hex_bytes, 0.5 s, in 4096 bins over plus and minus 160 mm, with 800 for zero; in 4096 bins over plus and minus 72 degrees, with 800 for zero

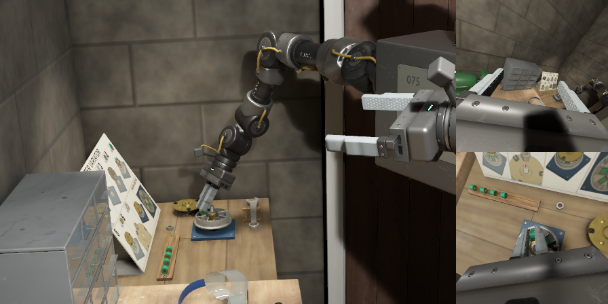R -116 778 1916, -50 83 -27, -47 0 88, 13. L 154 269 932, -83 7 56, 53 -22 82, 110. Base. Camera 865, -2 31 95, 100 6 0

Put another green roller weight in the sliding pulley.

7B18218817B3800873FFF800800800800800800000800800800
